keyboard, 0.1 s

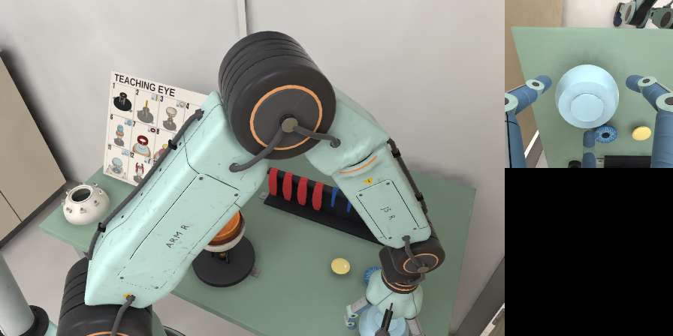R 208 776 367, 0 100 0, -55 0 84, 106, tips 0 -61 147, 53 30 147, -52 30 147. Base. Camera 1646, -4 70 72, 100 6 0

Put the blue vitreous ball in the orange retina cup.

> f2
